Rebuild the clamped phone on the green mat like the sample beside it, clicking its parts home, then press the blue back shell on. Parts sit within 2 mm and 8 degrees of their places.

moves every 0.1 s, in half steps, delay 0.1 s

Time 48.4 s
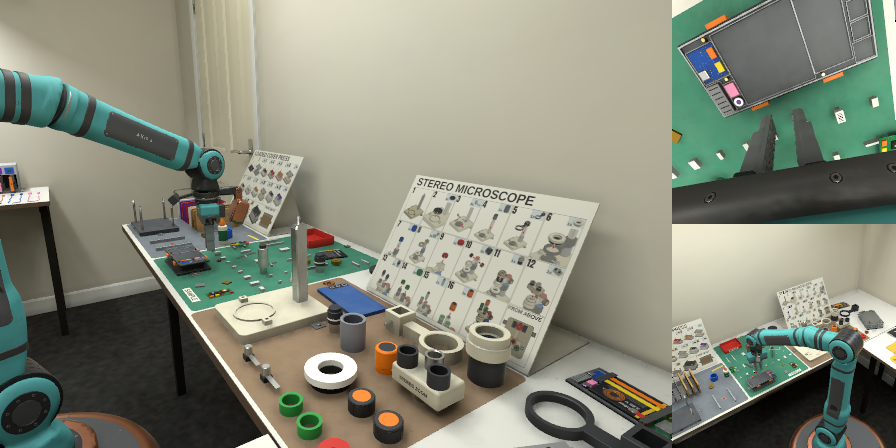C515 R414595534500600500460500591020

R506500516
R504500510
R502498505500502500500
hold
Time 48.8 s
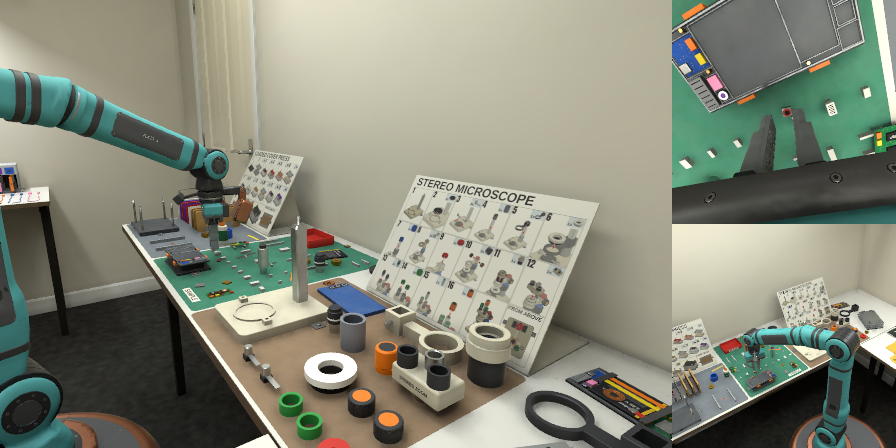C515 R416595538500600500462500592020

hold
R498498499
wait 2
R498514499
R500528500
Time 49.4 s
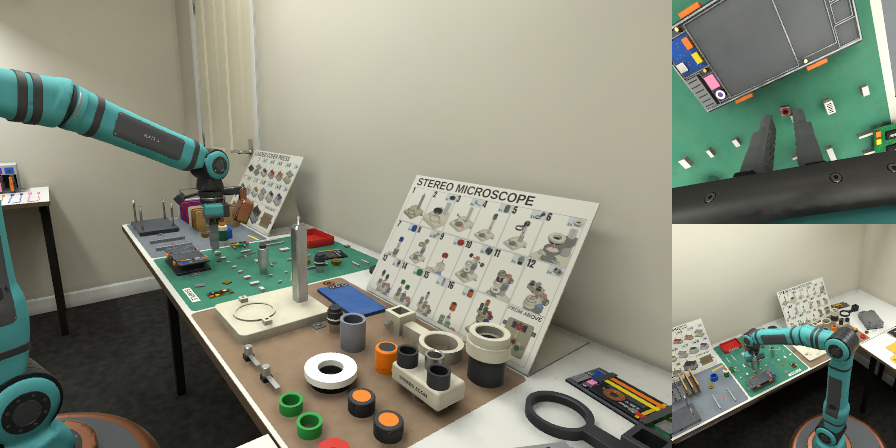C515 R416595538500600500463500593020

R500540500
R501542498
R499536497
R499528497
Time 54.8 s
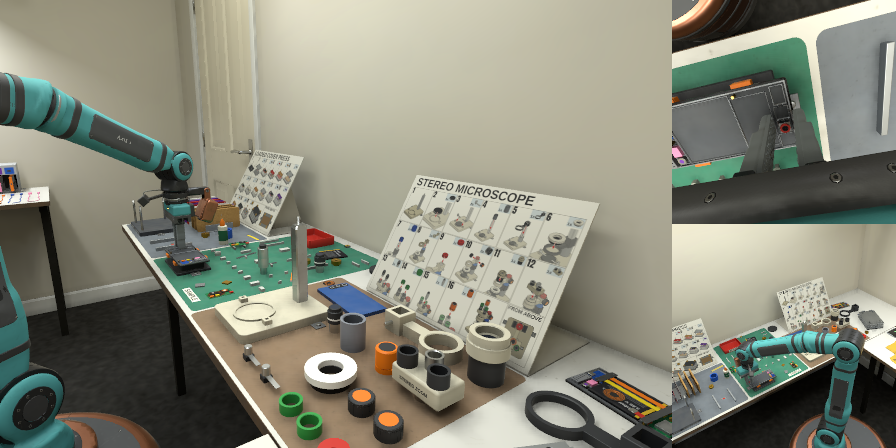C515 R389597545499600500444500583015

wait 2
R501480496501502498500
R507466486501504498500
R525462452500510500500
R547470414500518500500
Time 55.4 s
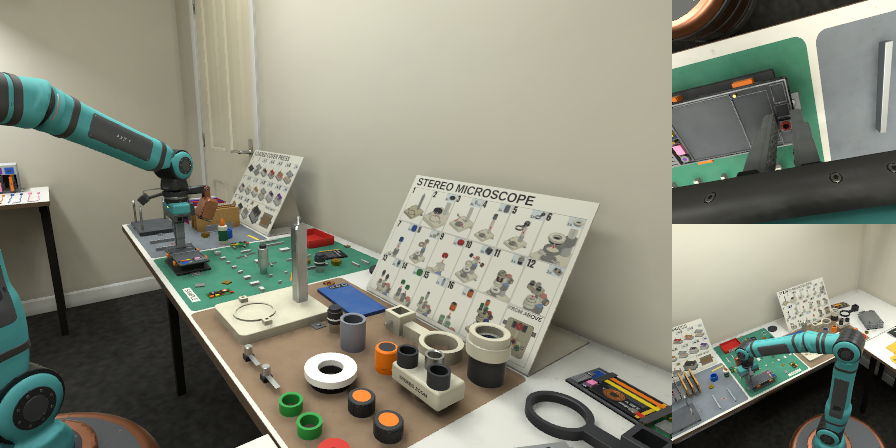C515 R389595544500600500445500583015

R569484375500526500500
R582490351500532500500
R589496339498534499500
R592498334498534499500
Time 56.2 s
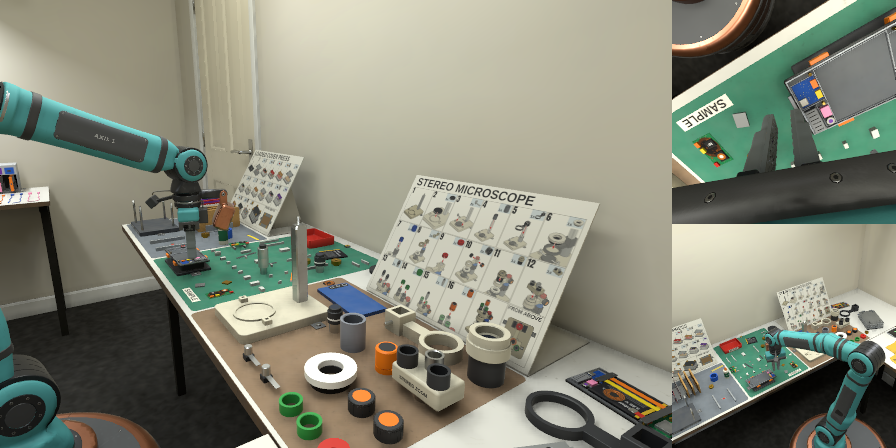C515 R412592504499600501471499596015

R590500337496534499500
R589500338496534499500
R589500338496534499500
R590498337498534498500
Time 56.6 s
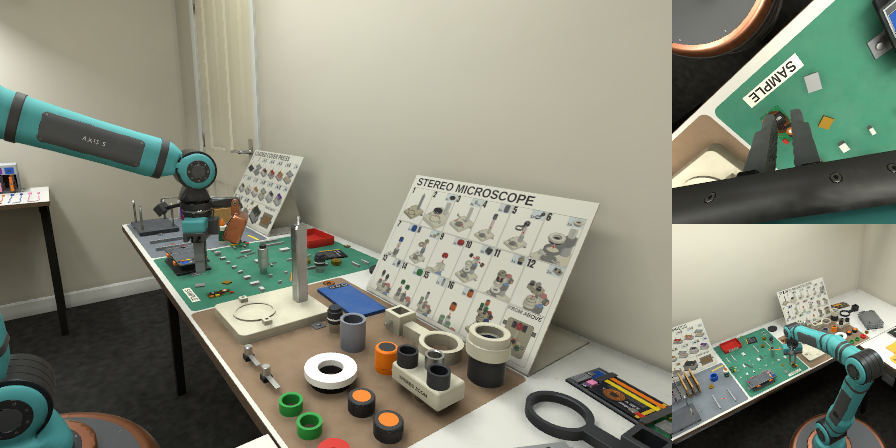C515 R426592480499600501489499599015

R592498335498532498500
R595498335498532498500
R602496337498530500500
R609494340498528500500
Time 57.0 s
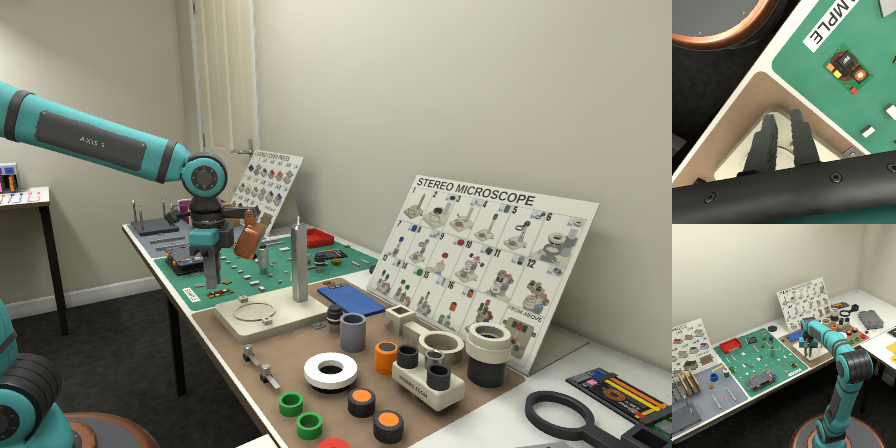C515 R439592456500600501507499600015

R618492346498524500500
R628490352498520498500
R635488360496516499500
R642484366498512498503
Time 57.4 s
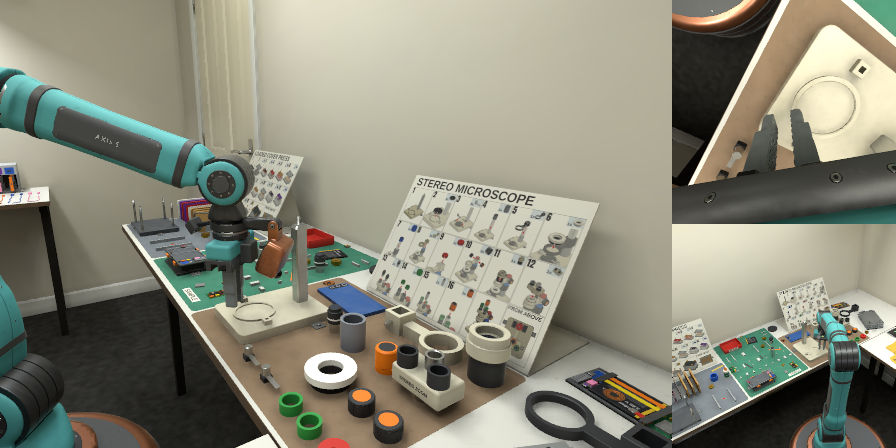C515 R457591433499600502520499598015

R647482374
R652480382498504499500
R657478389
R661478395498498499500
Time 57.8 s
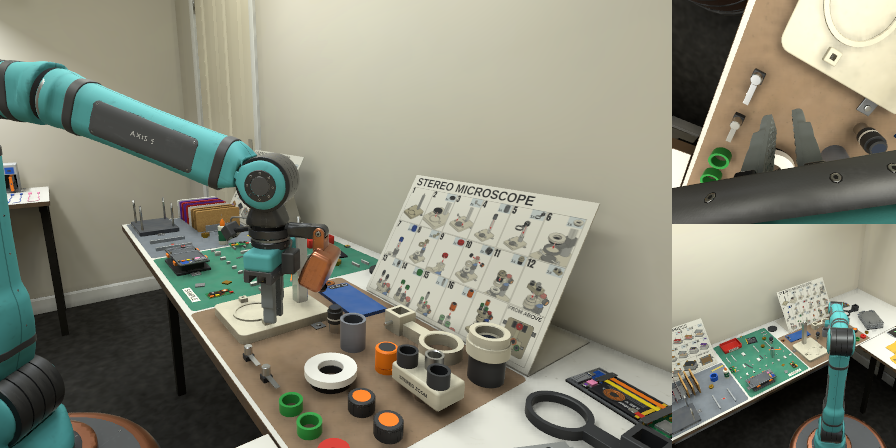C515 R478588414500600501526499597018

R663476398
R664476401499496498500
R663476402500496500500
R662476401
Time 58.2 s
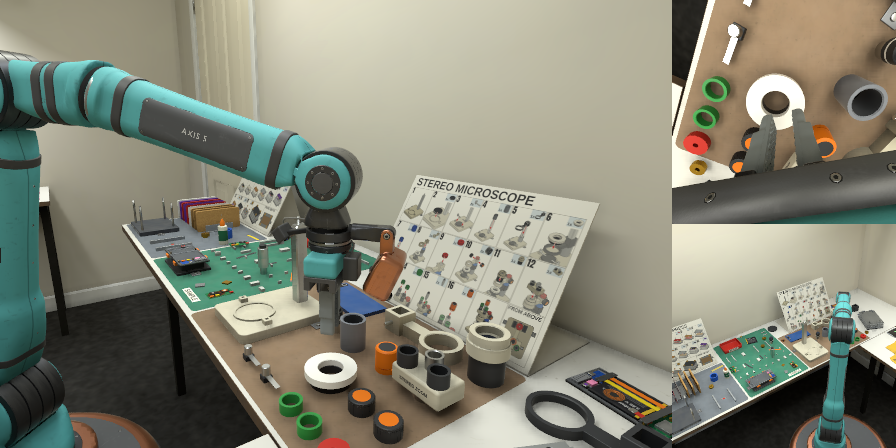C515 R503585398500600500525500597018

R661476402500496500500
R661476401
R661476402500496498500
R662476402
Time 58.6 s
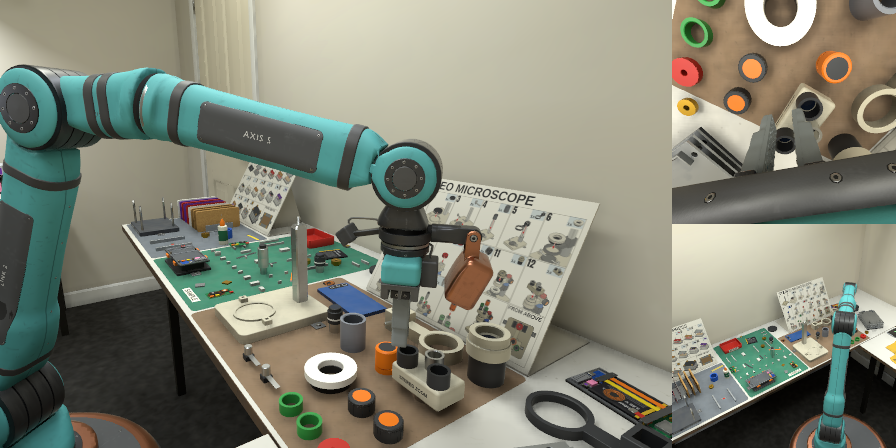C515 R528581384499600501523499597018

R658476404498496499500
R653478408
R634480419500496498500
R612484433
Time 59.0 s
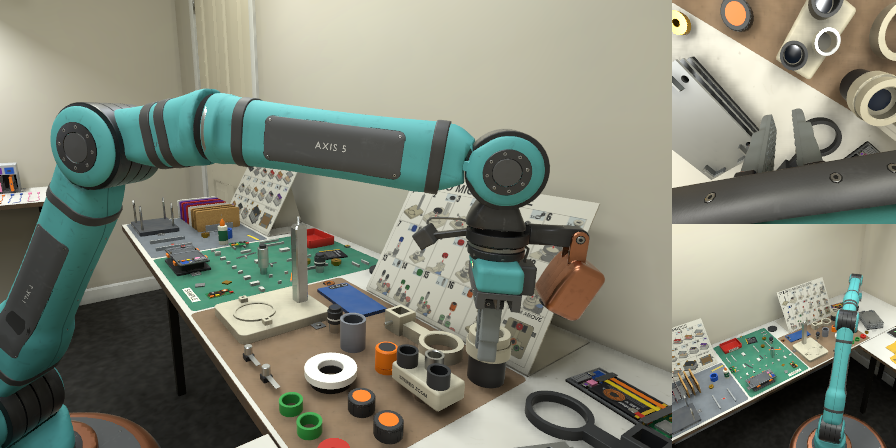C515 R552578369500600500521500598018

R585486449
R563488460500498500500
R543490473
R531492480
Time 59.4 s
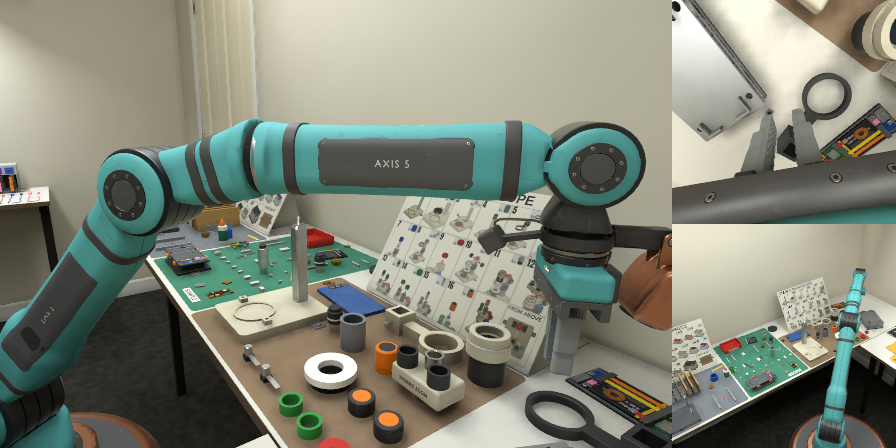C515 R568576360500600501520499598018

R520494486
R515496491
R509498494
hold
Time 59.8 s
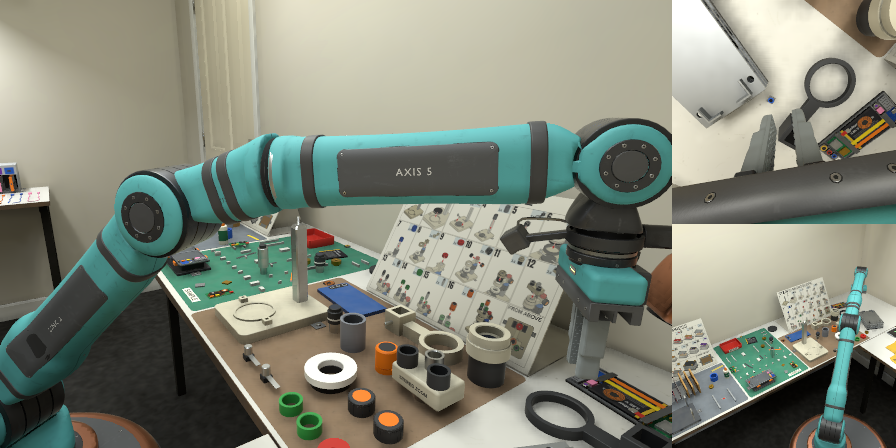C515 R572575357500600500519500598018

hold
hold
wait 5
R510508500500490500500
R524520499500476500500
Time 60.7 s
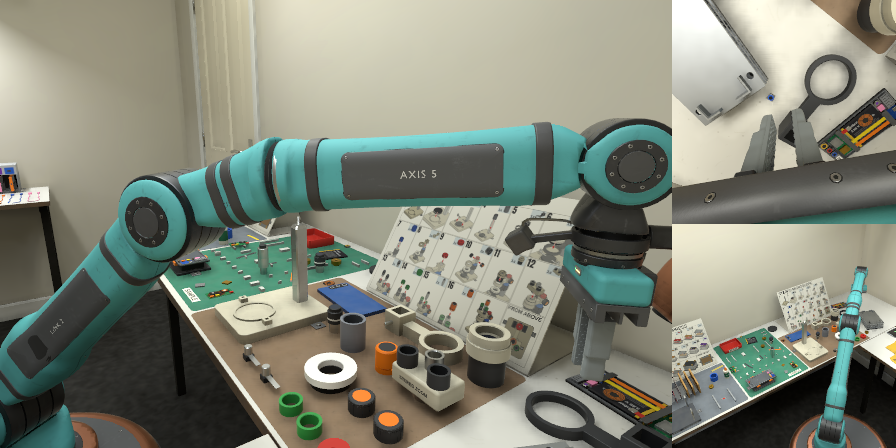C515 R573575357500600500519500598018

R542540496500456500500
R551556490500438500500
R541568484500424498500
R524572478500416498500
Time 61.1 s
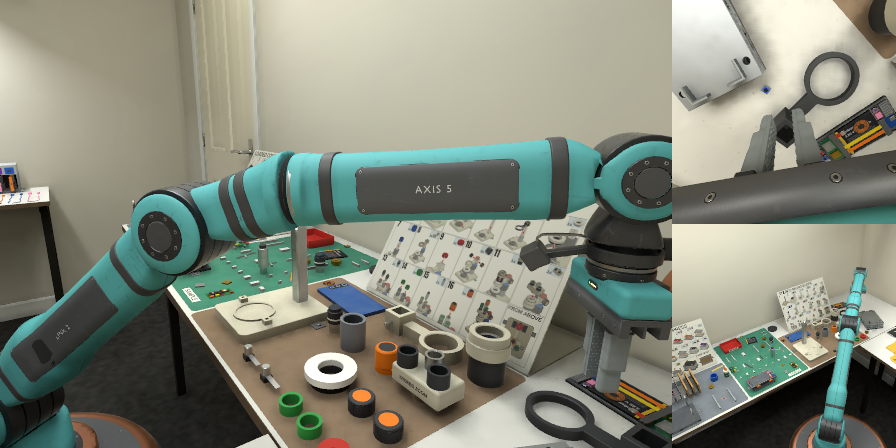C515 R578580356500600500502500600018

R498564474500422498500
R481552474500434500500
R472538476500450500500
R469528481500462500500
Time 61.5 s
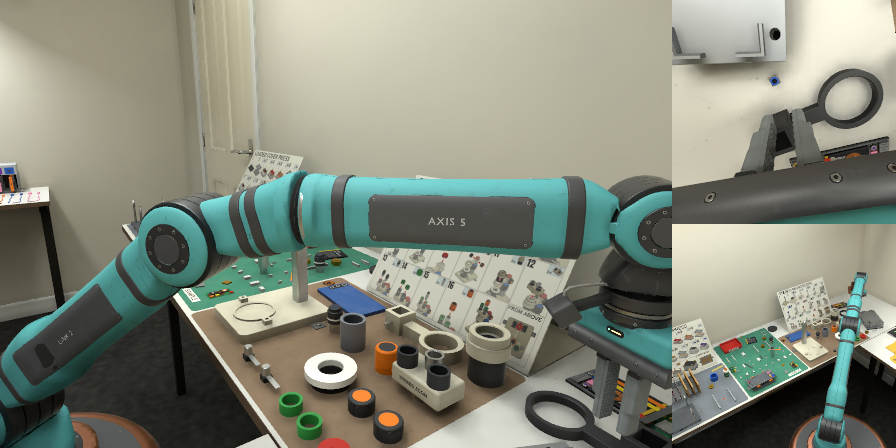C515 R580590353500600500461500592018

R472520484500472500500
R475512488500480500500
R480508490500486500500
R484506492500490500500
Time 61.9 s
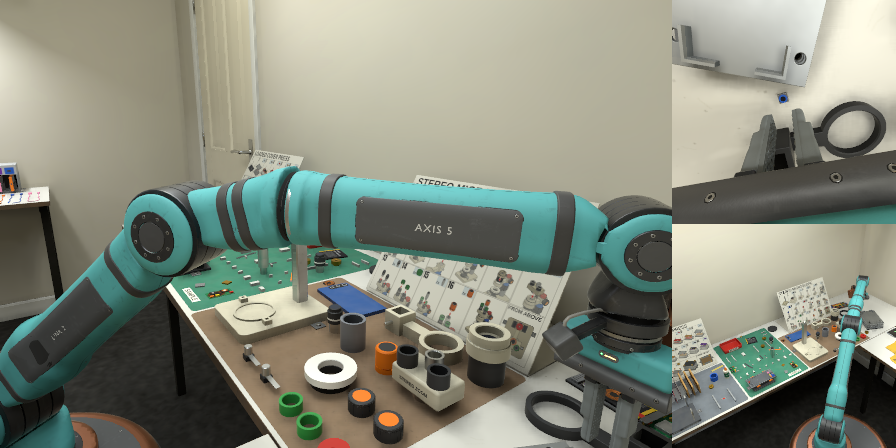C515 R576594350500600500445500584018

hold
R492500497
hold
hold
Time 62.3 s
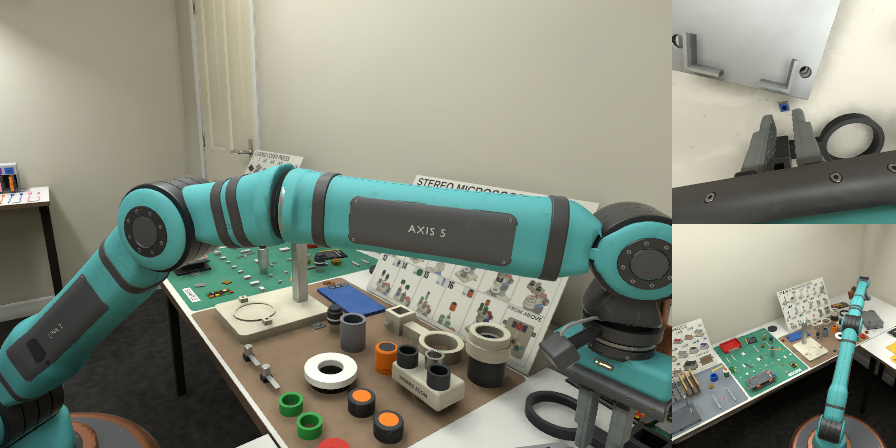C515 R575596349500600500442500581018

hold
R497512500
R497526500
R497538500
R497540500
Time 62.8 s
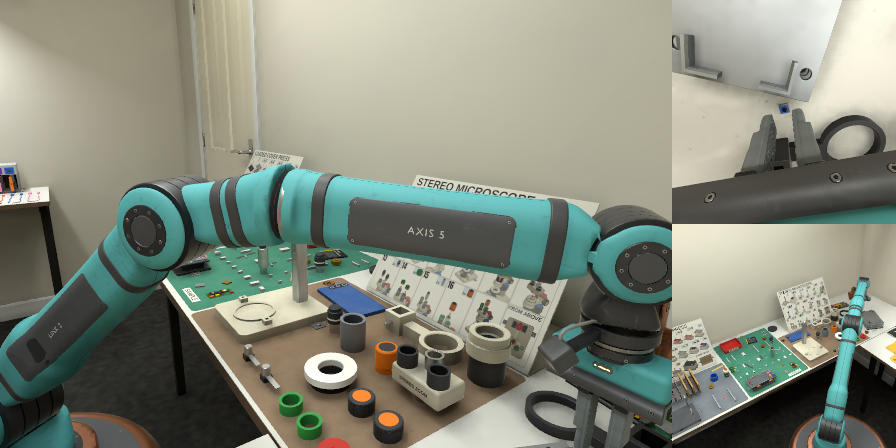C515 R574597349500600500442500581018

R497534500
R497526500
R497518500
R498512499
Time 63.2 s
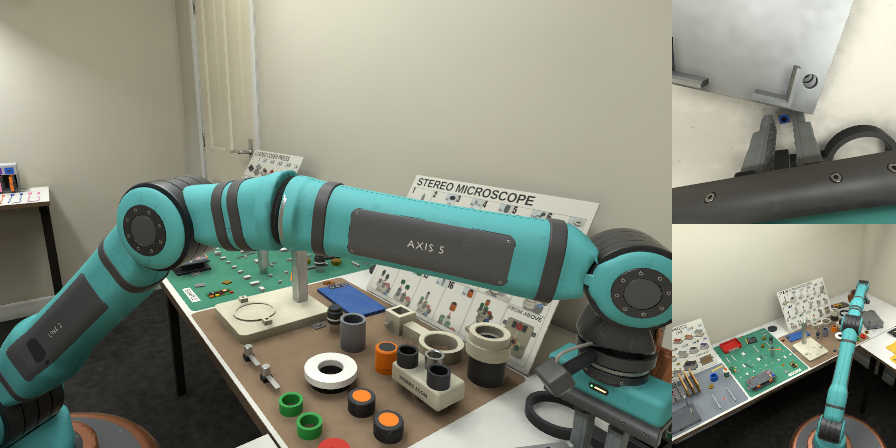C515 R574603349500600500442500581018

R498506499
hold
hold
hold
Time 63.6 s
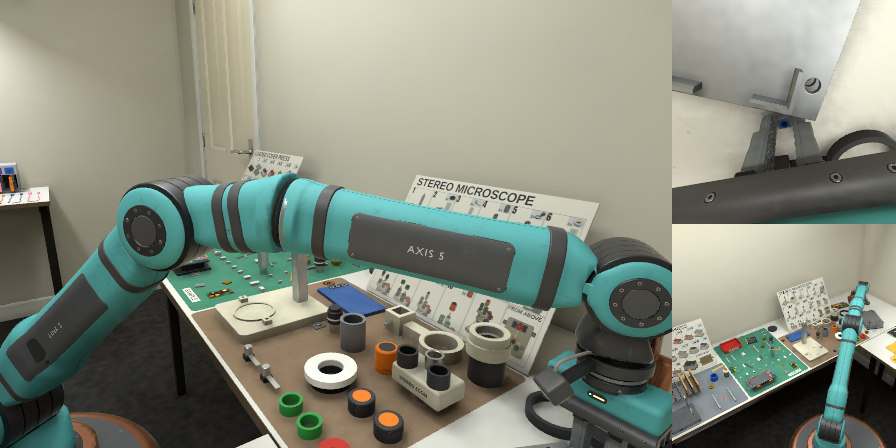C515 R574605349500600500442500581018

R497498500501500498481
hold
hold
R498498499500500500500
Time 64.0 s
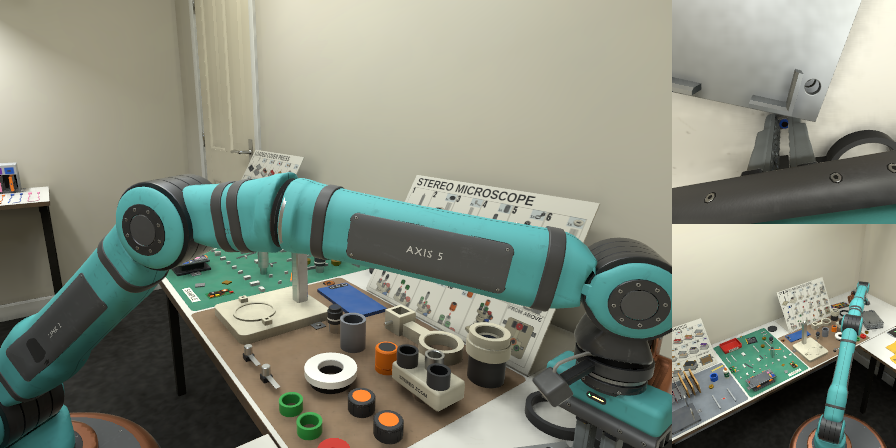C515 R574605349500600500442500581011

R500494500
R500478500
R499454502
R497416500
R493382503
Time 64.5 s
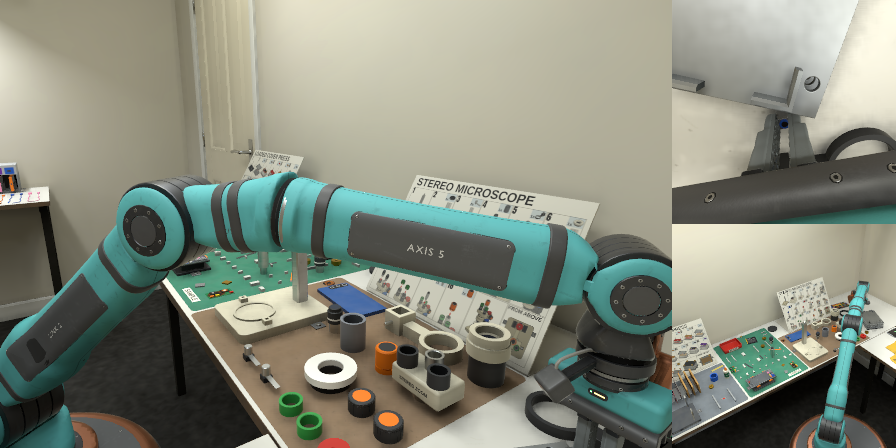C515 R574603349500600500442500581010

R471362516500502500500
R442358532500506500500
R407388554500512500500
R382426571500516500500
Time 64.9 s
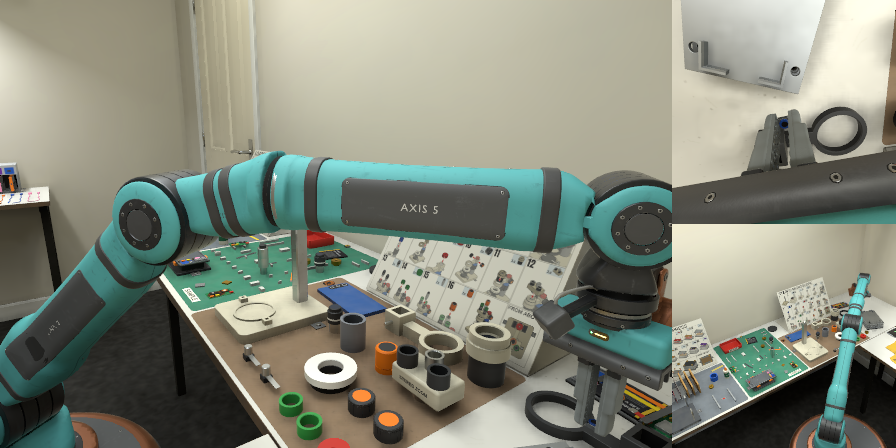C515 R572585351500600500442500582010

R360462584500518500500
R347484592500520500500
R340492596500520500500
R336496599500520500500
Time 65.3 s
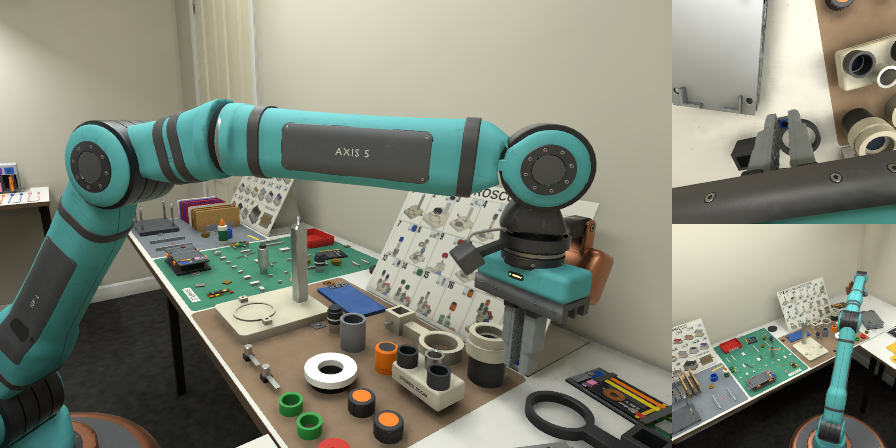C515 R553576362500600500450500587010

R335496599502520501500
R334498597502520501500
R334498598502520501500
R336498598500520500500
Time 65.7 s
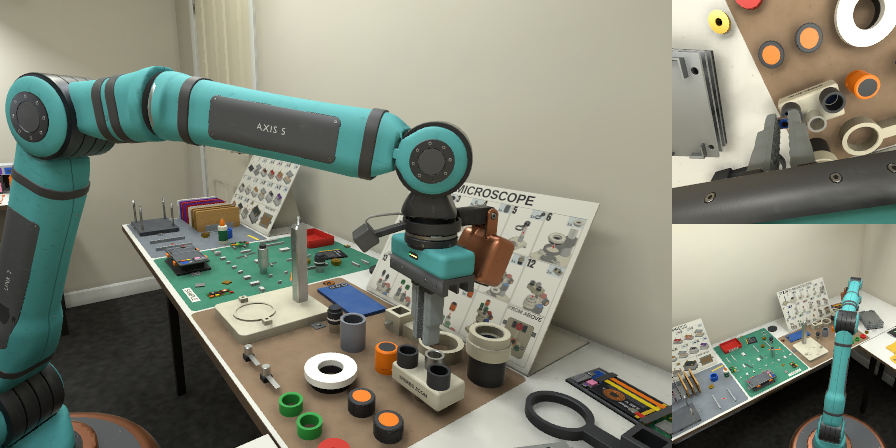C515 R528576377500600500459500591010

R336498599500522500500
R336496598500522500500
R337498597502522501500
R335498597502520501500
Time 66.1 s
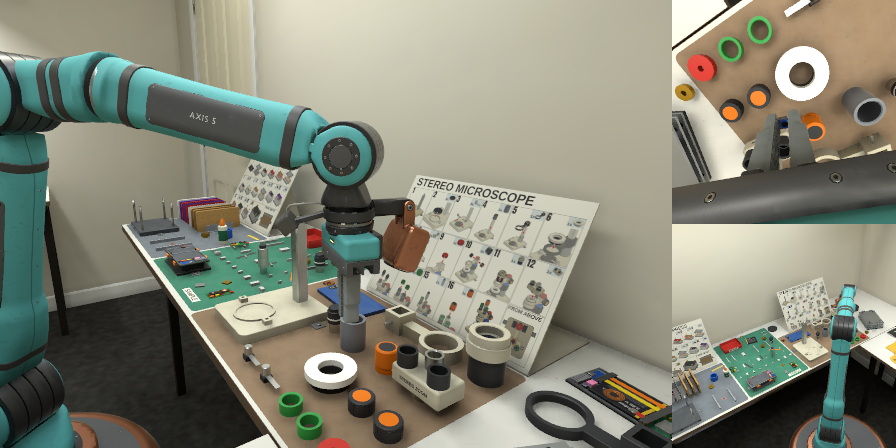C515 R504576393501600500470501595010

R338500601501518502500
R341500604501516502500
R347502611502512502500
R353504616502510500500
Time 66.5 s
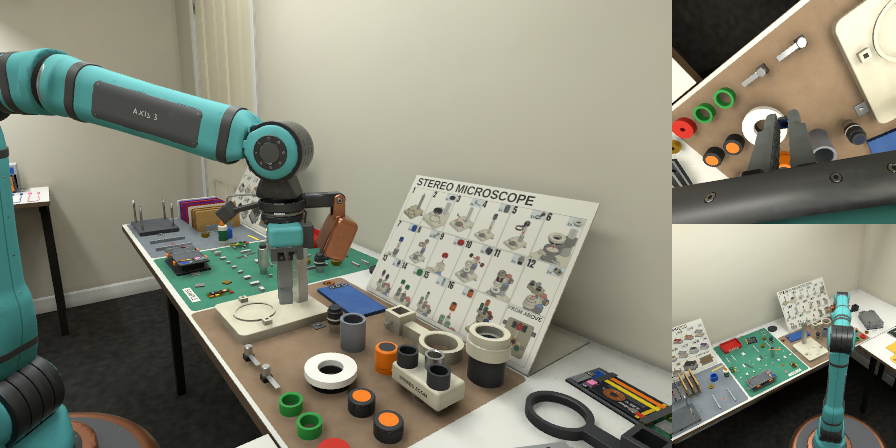C515 R479576408500600500480500598010

R358506626
R365508632500502500500
R373510639500498500500
R381512645502494500500
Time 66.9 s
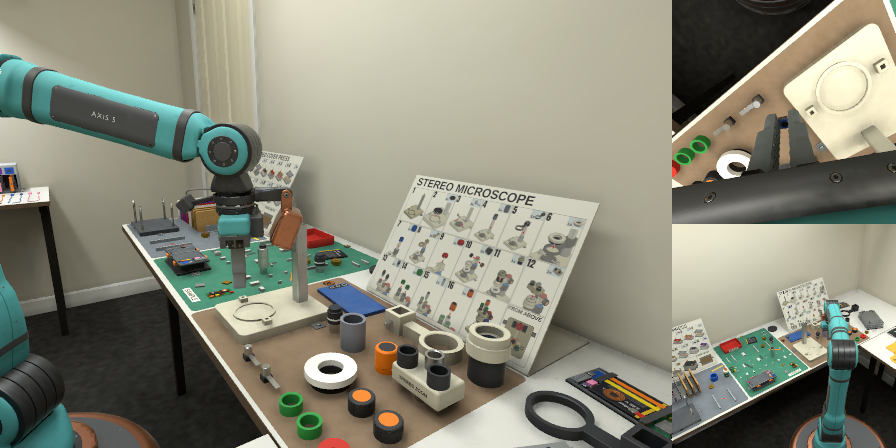C515 R457577427500600500484500599010

R388514652502488500500
R394516656502486500500
R401516656502482500500
R406518656502482500500
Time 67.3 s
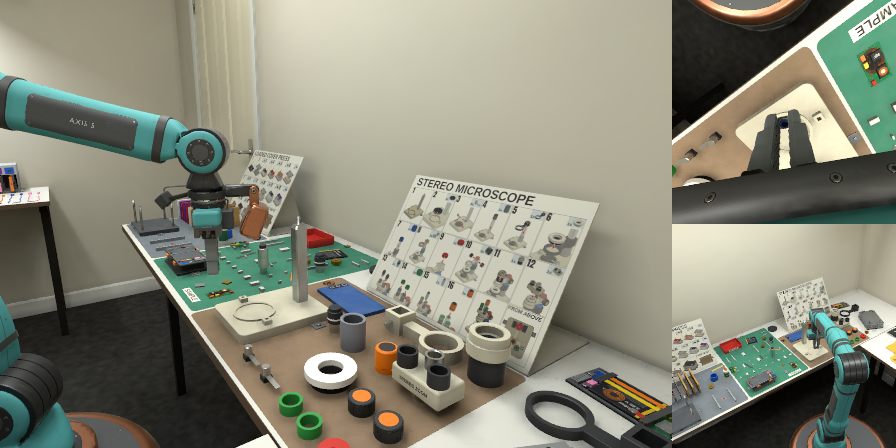C515 R440580449501600499479501598010

R409518655504482501500
R410518656504482501500
R410518657504480501500
R412518657502480501500
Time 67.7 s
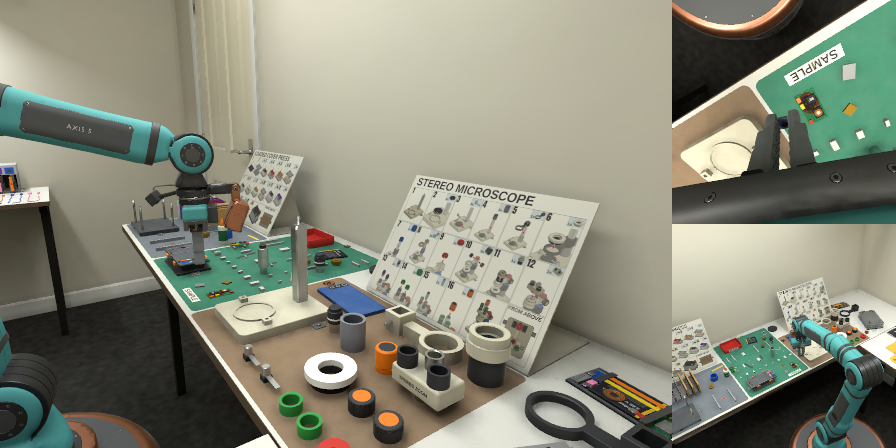C515 R426583473501600499471501596010

R411518658501480503500
R409518661501480503500
R408518664503480503500
R406518666504480502500
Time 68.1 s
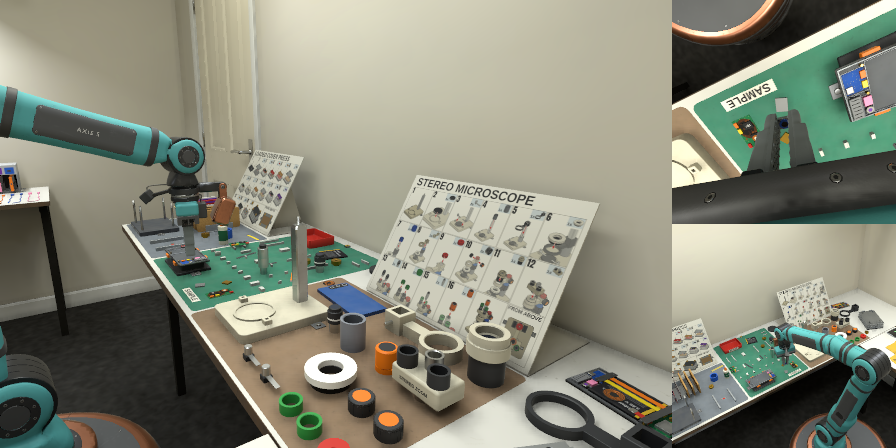C515 R413586496501600499461501592010

R408520664504482502500
R410518658502482501500
R419516643502484501500
R431512622502486501500
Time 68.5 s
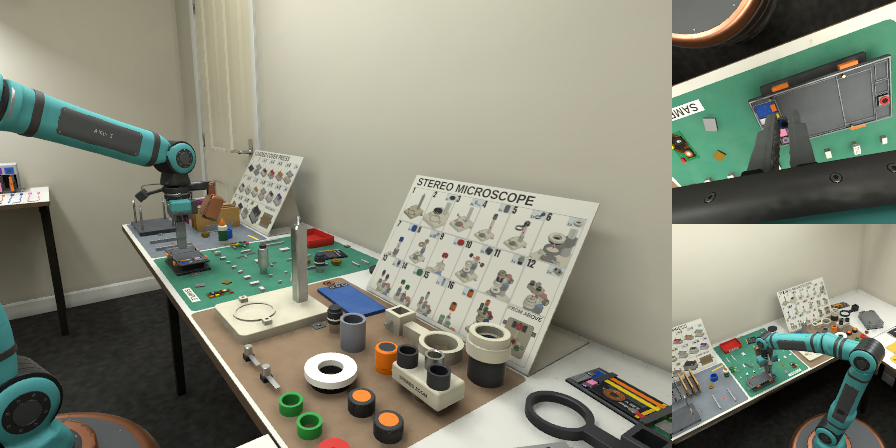C515 R399589521501600499452501588010

R445510595502488501500
R460506571
R474504550502494501500
R485502528
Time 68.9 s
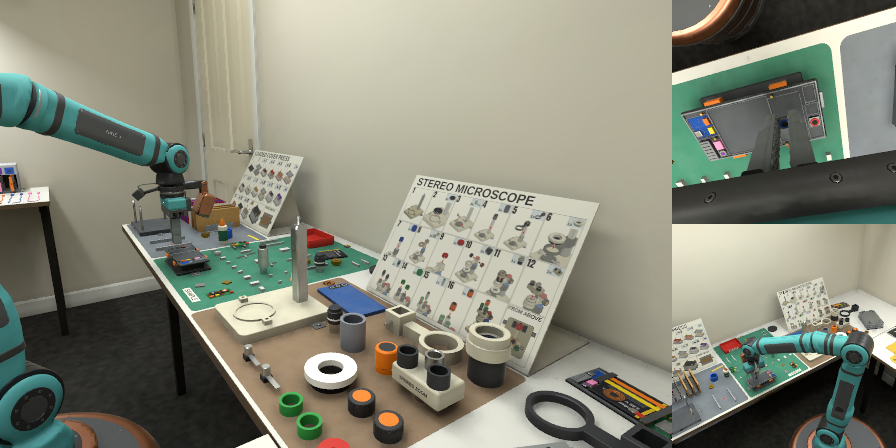C515 R389591537501600500446501584010

hold
R497498505
hold
hold
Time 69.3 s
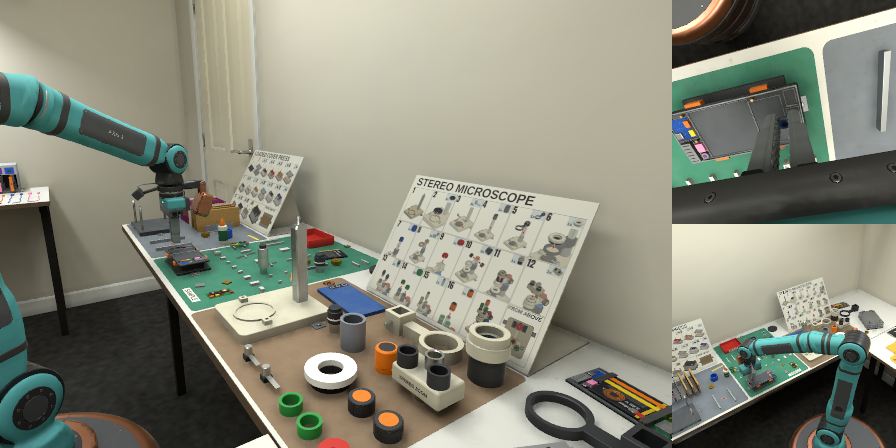C515 R387592541500600500445500584010

hold
hold
hold
R502498497
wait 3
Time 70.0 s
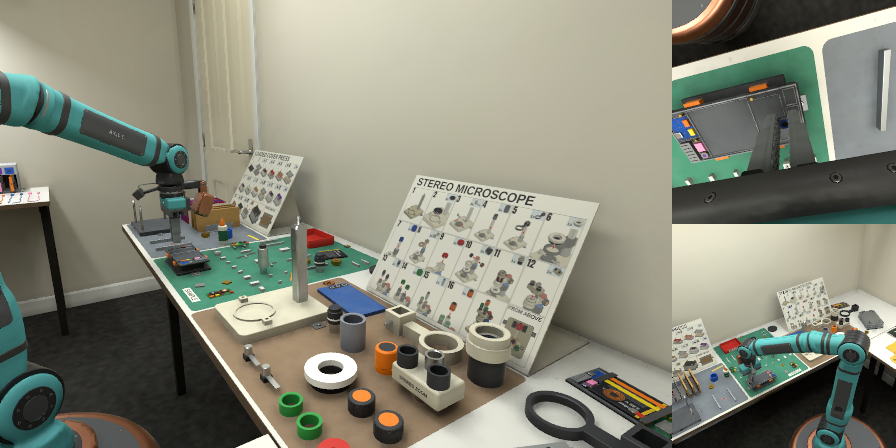C515 R388592541500600500445500584010

hold
R495498504500498500500
R492498509
R491500513
R492500512
hold
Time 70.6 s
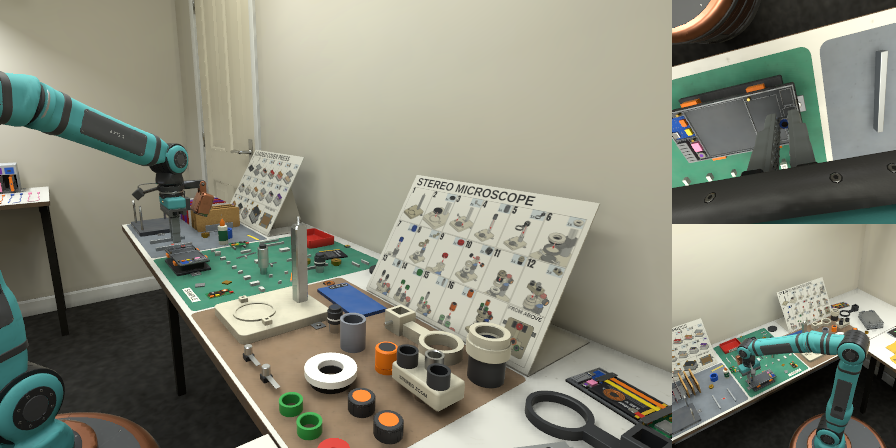C515 R387592542500600500445500583010

hold
hold
hold
R498510499
R498522499
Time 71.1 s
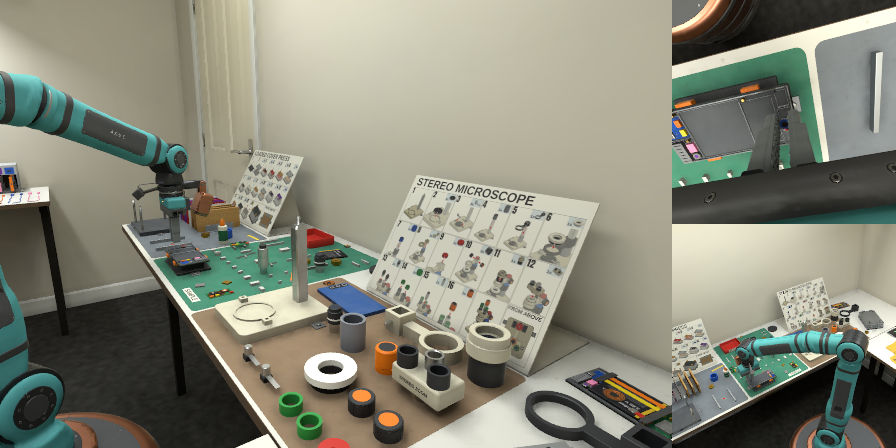C515 R387592543500600500445500583010

R498530499
R498530499
R498526499
R498522499
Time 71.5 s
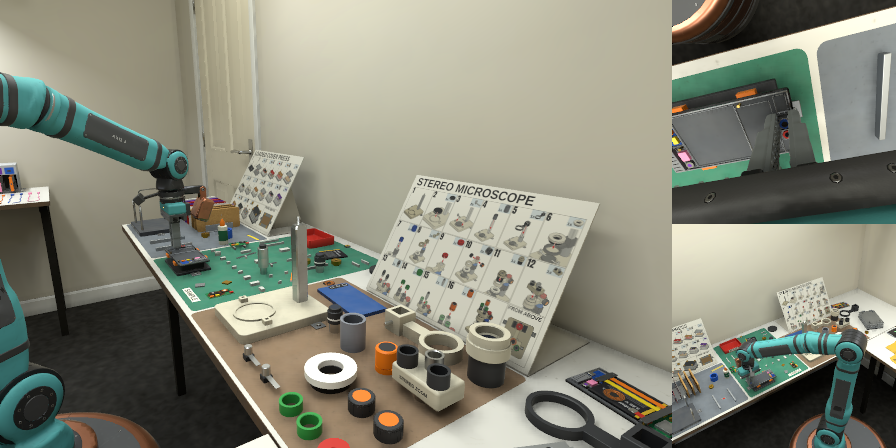C515 R386596543500600500445500583010

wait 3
R498506499
R498498499
hold
R498498499500500500510
R498498499500500500505
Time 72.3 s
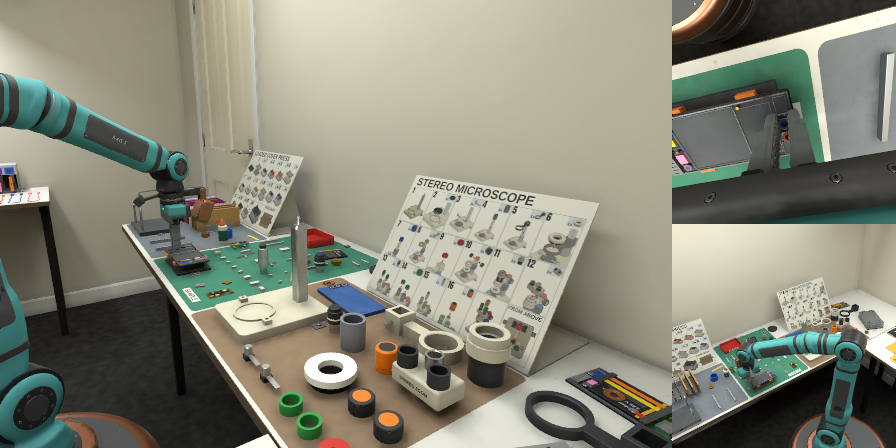C515 R386597543500600500445500583010

hold
R499496497
hold
hold
hold
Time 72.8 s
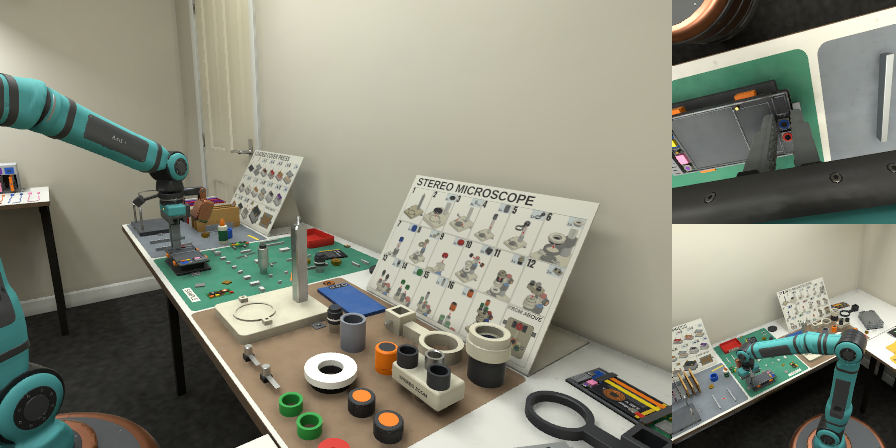C515 R386597543500600500445500583015

R501482498
R506470502
R537468510
R568478521
R595494530
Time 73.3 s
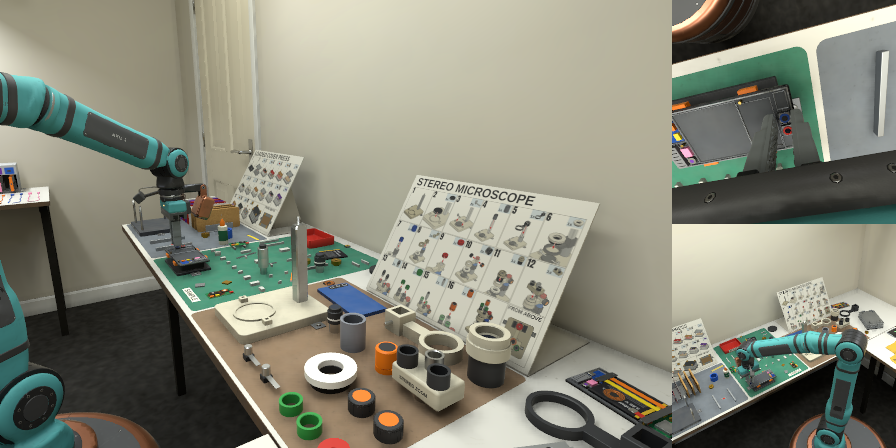C515 R387594543500600500445500583015

R606504532500498500500
R597508528
R581508523500498500503
R561506517
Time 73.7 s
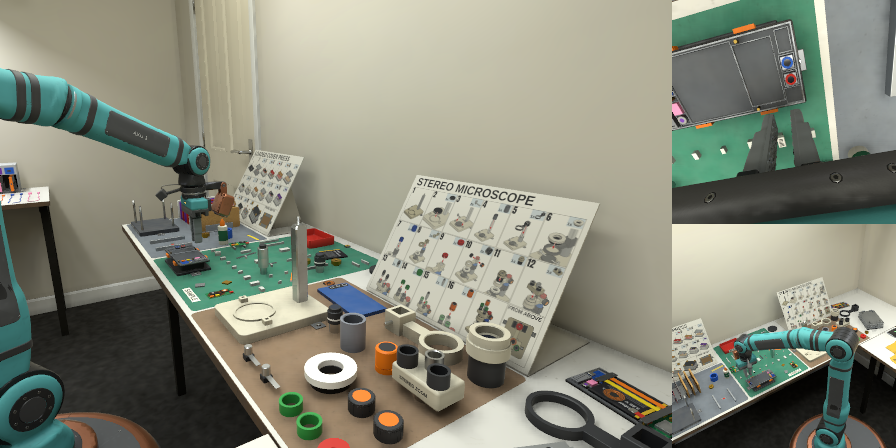C515 R402594548500600500444500583015

R545504511
R532500510
R523500506
R517500504
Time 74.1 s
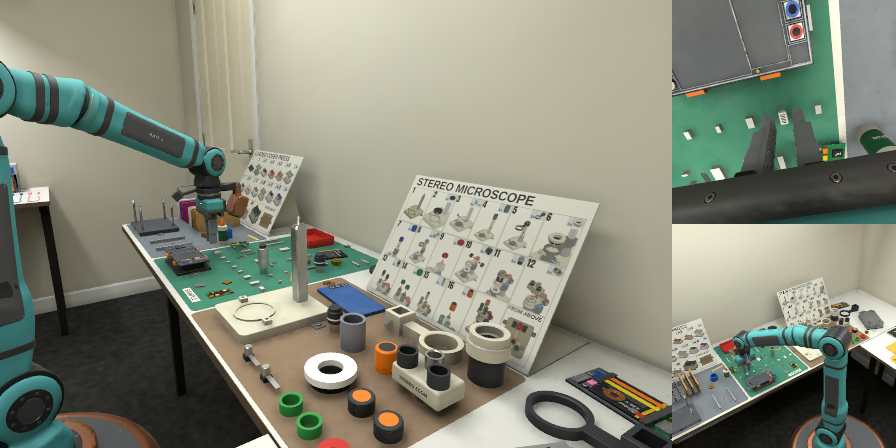C515 R411595551499600500444500583018

R511500502
R506498502
hold
hold
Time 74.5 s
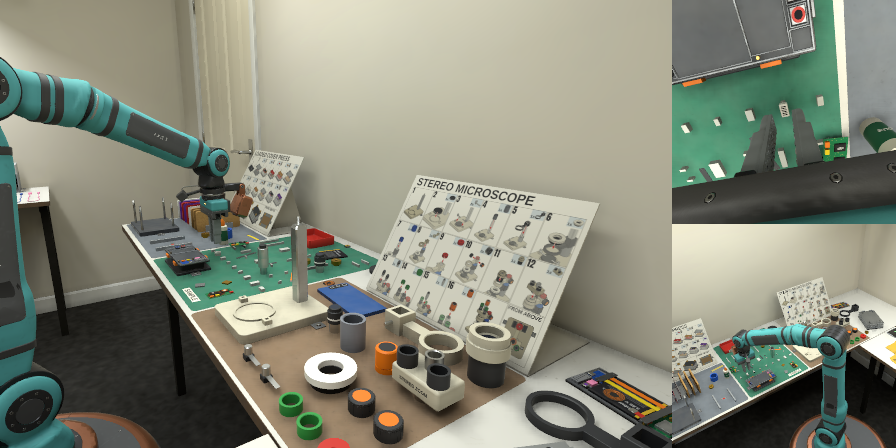C515 R413595551500600500444500583018

hold
R500510500
R500522500
R500532500
R501534498500502500500
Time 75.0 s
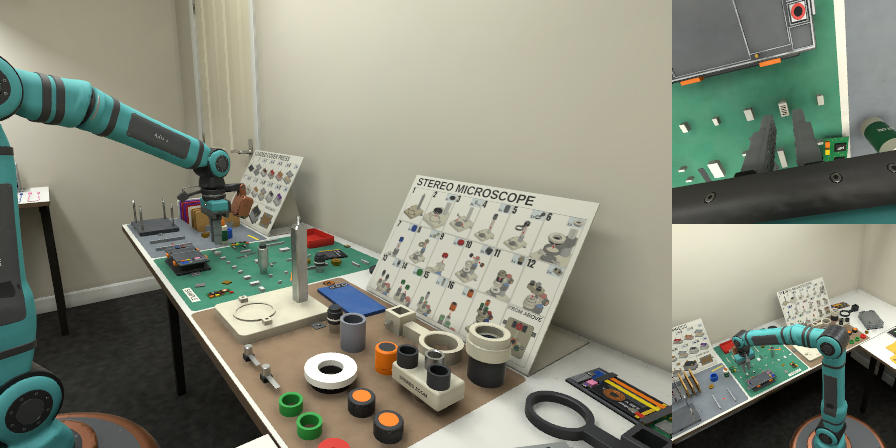C515 R413596552500600500444500583018

R501528498
R499522497
R498516499
R498510499
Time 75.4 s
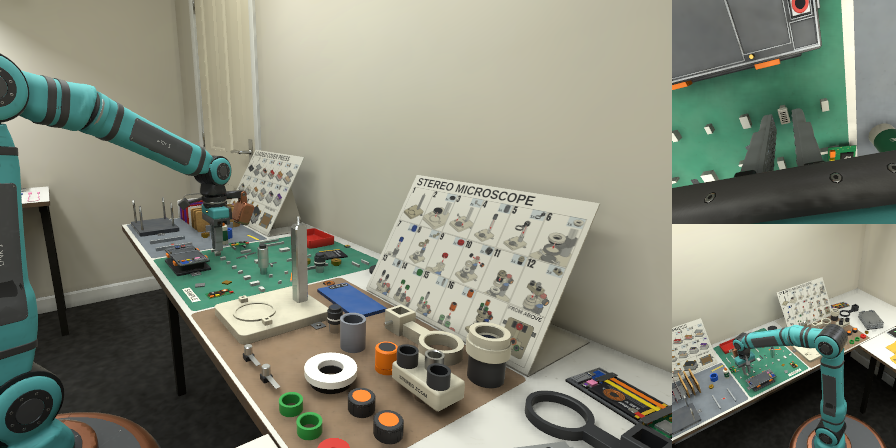C515 R414601552500600500444500583018

hold
R498502499
hold
hold
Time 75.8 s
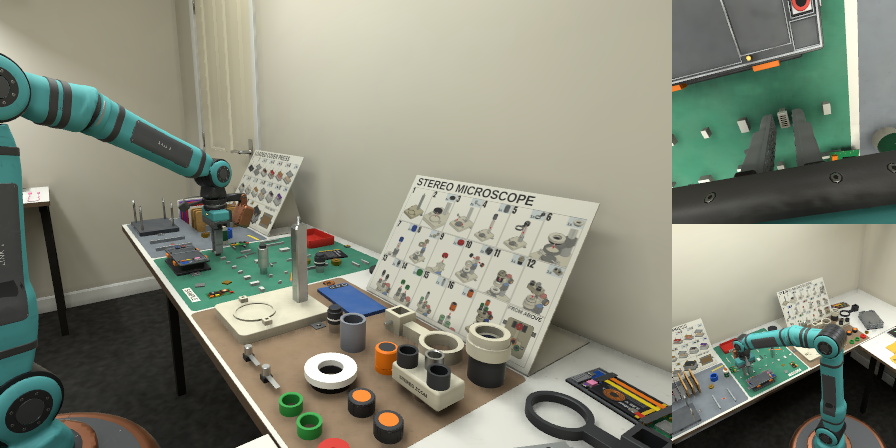C515 R414603552500600500444500583018

hold
R498498499501500498489
hold
hold
hold
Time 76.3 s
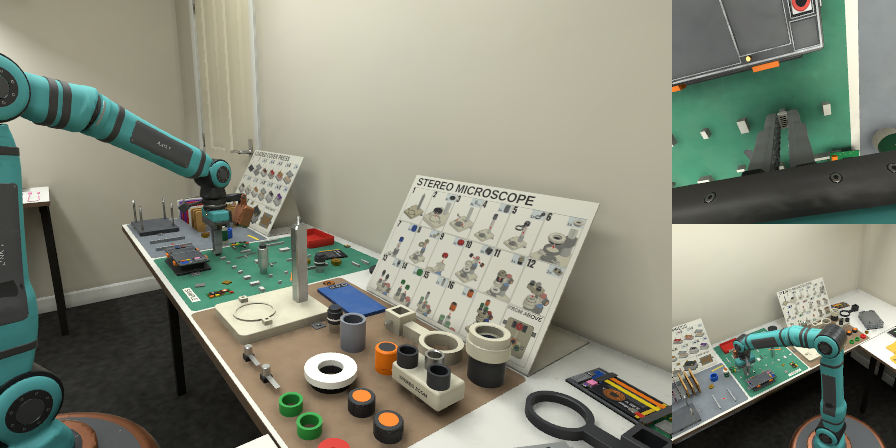C515 R413603552500600500444500583009

R498494499
R498478499
R495460497
R470438487
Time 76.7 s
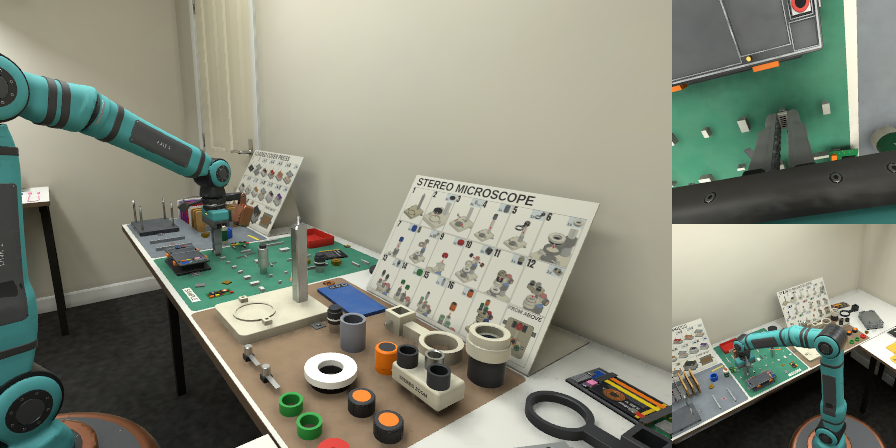C515 R413602552500600500444500583009

R441428477
R403442464
R380464456
R380486456
